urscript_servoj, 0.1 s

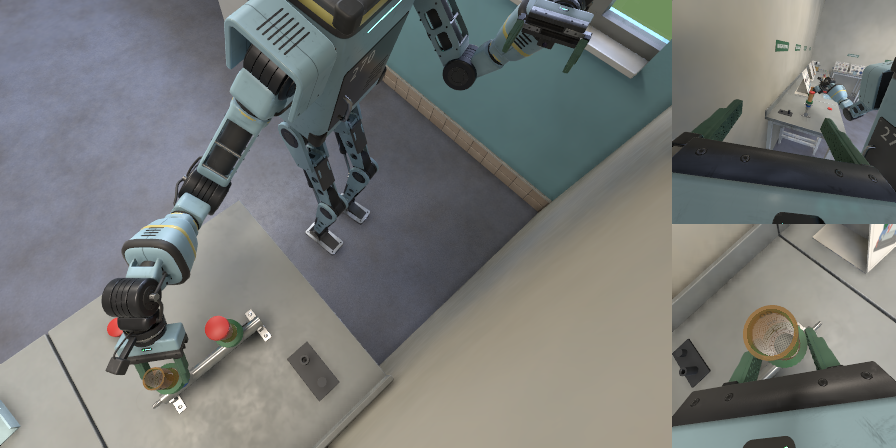R joints -6 38 73 89 -139 79 -13, 177 -827 144, 45 -44 -77, -71 -71 0, 58. L joints 50 0 7 118 88 -98 151, 412 82 432, 7 -100 -7, -99 -6 -9, 110. Torso joints 500. Base. Camera 443 -631 941, -23 33 -92, 80 60 1
servoj([-0.1042, 0.6659, 1.2820, 1.5454, -2.4239, 1.3796, -0.2346]) # right
rq_move(120) # right
servoj([0.8743, 0.0016, 0.1153, 2.0611, 1.5368, -1.7086, 2.6302]) # left
rq_move(0) # left
set_torso([0.500])
set_base([0.000, 0.000, 0.0000])

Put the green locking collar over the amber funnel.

servoj([-0.1032, 0.6579, 1.2756, 1.5363, -2.4260, 1.3637, -0.2413]) # right
rq_move(127) # right
servoj([0.8729, 0.0014, 0.1155, 2.0605, 1.5367, -1.7086, 2.6292]) # left
set_base([0.000, 0.000, 0.0002])
